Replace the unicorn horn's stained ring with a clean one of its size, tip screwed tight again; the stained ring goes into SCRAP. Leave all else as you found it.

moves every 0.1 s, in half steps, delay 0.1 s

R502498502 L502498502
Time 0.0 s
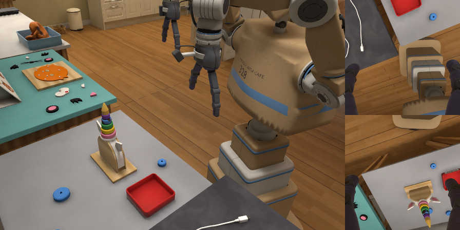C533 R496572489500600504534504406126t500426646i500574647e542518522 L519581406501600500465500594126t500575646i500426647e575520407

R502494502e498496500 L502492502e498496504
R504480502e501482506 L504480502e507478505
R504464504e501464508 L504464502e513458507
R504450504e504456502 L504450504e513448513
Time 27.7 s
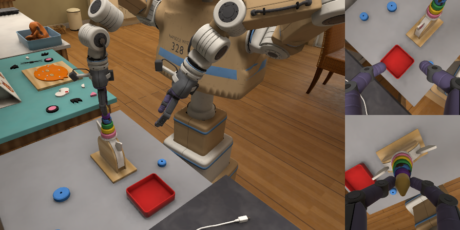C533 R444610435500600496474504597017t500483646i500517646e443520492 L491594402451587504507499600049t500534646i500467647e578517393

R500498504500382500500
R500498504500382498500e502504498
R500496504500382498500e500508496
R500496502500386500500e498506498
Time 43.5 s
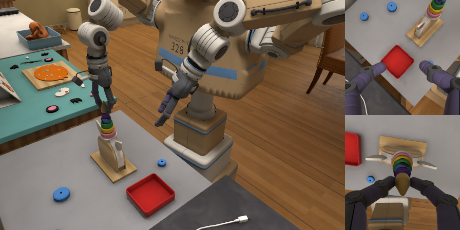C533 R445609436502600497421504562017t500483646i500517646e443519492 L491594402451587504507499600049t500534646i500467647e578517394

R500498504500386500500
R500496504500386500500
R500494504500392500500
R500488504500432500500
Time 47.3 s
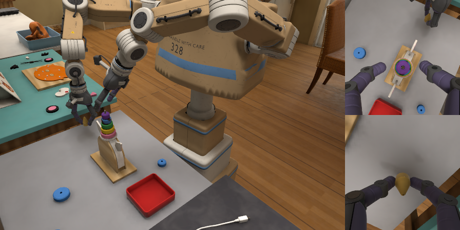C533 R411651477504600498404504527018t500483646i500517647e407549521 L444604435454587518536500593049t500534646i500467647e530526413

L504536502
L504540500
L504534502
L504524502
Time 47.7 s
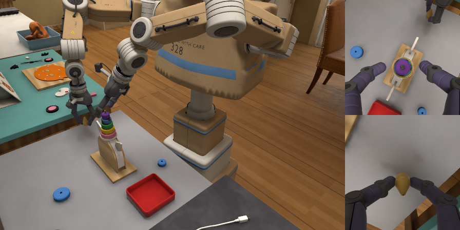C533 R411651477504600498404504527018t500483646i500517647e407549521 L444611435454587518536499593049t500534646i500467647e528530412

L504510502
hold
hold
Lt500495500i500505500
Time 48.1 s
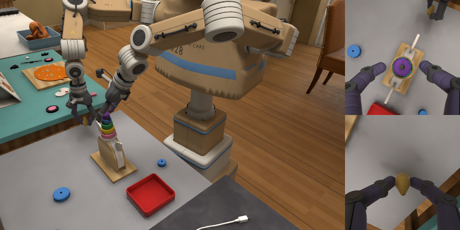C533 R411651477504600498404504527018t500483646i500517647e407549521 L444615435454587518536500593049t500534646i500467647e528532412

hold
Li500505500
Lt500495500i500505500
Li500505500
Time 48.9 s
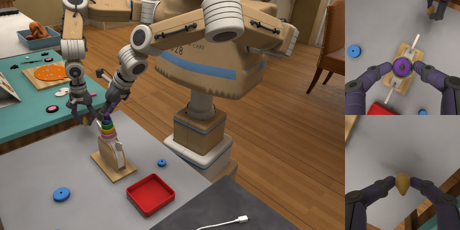C533 R411651477504600498404504527018t500483646i500517647e407549521 L444615435454587518536500593028t500523646i500478647e528532412

Lt500496500i500505500
Lt500496500i500502500
Lt500496498i500508497
Lt500490496i500517493
Lt500486494i500524490
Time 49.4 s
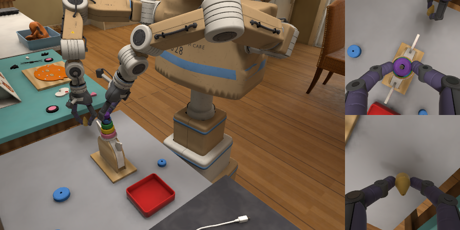C533 R411651477504600498404504527018t500483646i500517647e407549521 L444615435454587518536500593022t500520646i500480647e528532412

L502496500i500522491
L502486500t500485494
L504472502
L504462502
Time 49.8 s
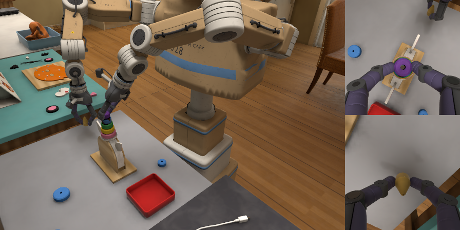C533 R411651477504600498404504527018t500483646i500517647e407549521 L444614435454587518536500593020t500520645i500483646e528531412

L504456502
L504464500
L504474500
L502486500
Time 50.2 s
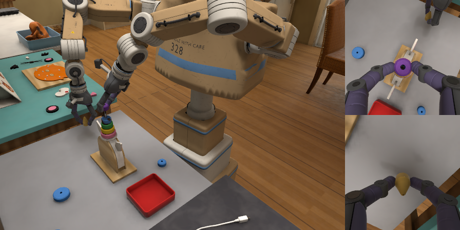C533 R411651477504600498404504527018t500483646i500517647e407549521 L444606436454587518536500593020t500519645i500483646e530527413

hold
hold
hold
L521500506500494500500
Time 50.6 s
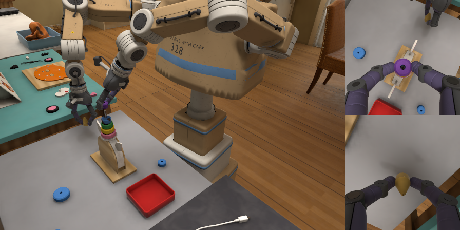C533 R411651477504600498404504527018t500483646i500517647e407549521 L444605435454587518536500593020t500519645i500483646e530526413

L539506512500488500500
L558530520500482502500
L567560527500476500500
L565584529500472500500e489528491
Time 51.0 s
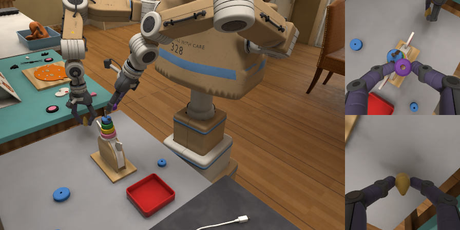C533 R411651477504600498404504527018t500483646i500517647e407549521 L453610438452587513526500596020t500519645i500483646e533525410

L553594529500472500500e472540503
L545602525500472500500
L537606524500470498500
L530610521500470500500
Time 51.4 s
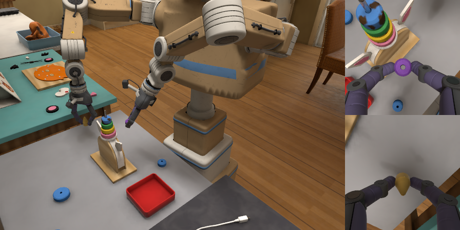C533 R411651477504600498404504527018t500483646i500517647e407549521 L463630444451587503506499600019t500519645i500483646e528533410

L522608518500470500500e461608516
L516606516500472500500e481636506
L511600513500474500500e495640507
L509582507498478500500e503616510
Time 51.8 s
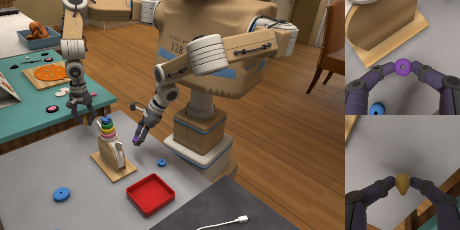C533 R411651477504600498404504527018t500483646i500517647e407549521 L466653447452587494485499599019t500519645i500483646e521555413

L507562505498484500500e505584514
L504542504498490502500e505552512
L502528502t500489496i500516494
R502496500 L502512500t500496499i500505499
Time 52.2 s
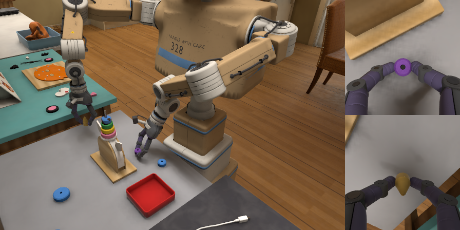C533 R411651477504600498404504527018t500483646i500517647e407549521 L467666448452587488475500597019t500519645i500483646e522574415

Lt500501500i500499500
Lt500503500i500497500
Lt500505500i500496500
Lt500510500i500490500
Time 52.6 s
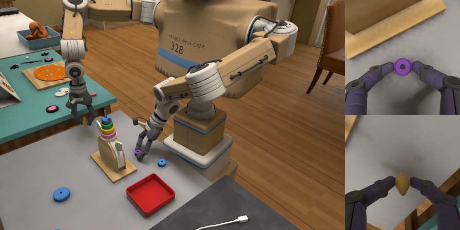C533 R411651477504600498404504527018t500483646i500517647e407549521 L467667448452587488475500597025t500522646i500480646e522575416

Lt500507500
hold
hold
hold
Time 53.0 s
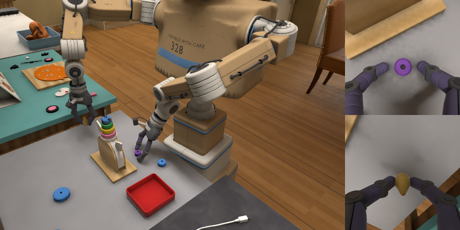C533 R411651477504600498404504527018t500483646i500517647e407549521 L467667448452587488475500597041t500530646i500471647e522575416

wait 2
L502480500500504500500
L500460498500508500500t500507500i500494500
L497434492500514500500i500493500
L493416489500520500500
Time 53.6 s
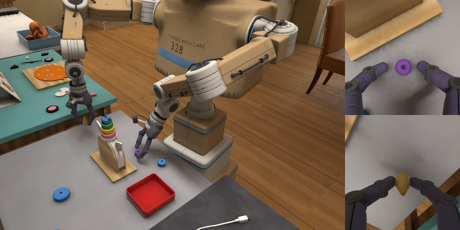C533 R411651477504600498404504527018t500483646i500517647e407549521 L467663448452587489478500597044t500531646i500470647e522572414

L488400485500524500500
L484396484500524500500
L480394482500524500500
L478394480502526498500
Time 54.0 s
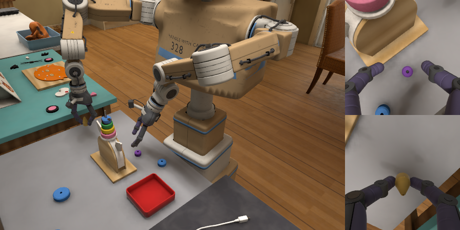C533 R411651477504600498404504527018t500483646i500517647e407549521 L464644445450587497493500600055t500536646i500464647e525557408

L474396481502526498500
L470396481500526500500
L468400483500524500500
L464398482500524500500
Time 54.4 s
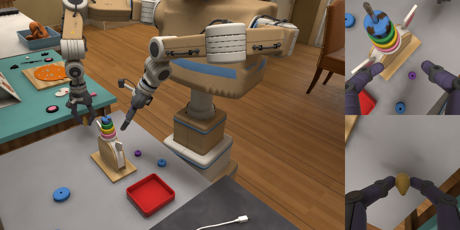C533 R411651477504600498404504527018t500483646i500517647e407549521 L458623441451587506511500599055t500536646i500464647e530542404

L460402482500524500500
L456412483502524502500
L460446484502520502500
L466480485500516500500
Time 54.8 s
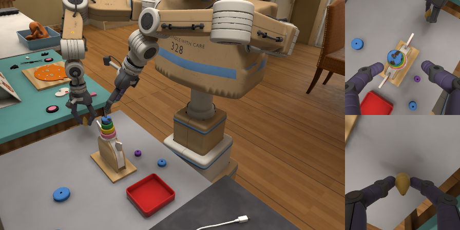C533 R411651477504600498404504527018t500483646i500517647e407549521 L449604438453587515529499596055t500536646i500464647e532532406

L481504492
L494514497
L504512500500500502500
hold
